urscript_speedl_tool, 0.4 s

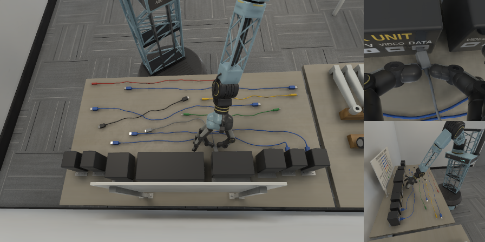R 88 933 250, -12 75 -66, -99 -3 14, 10, tips 0 -16 155, 30 95 176, 0 17 161, -30 95 176. Base. Camera 976, -7 92 38, 100 7 0

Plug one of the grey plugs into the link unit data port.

speedl(in_tool([-0.004, 0.001, -0.003, -0.02, 0.00, 0.03]), a=5)
rq_move(255)
set_thumb([0.000, 0.000, 0.000])
set_index([0.000, 0.000, 0.000])
set_middle([0.000, 0.000, 0.000])
set_ring([0.000, 0.000, 0.000])
set_base([0.000, 0.000, -0.002])
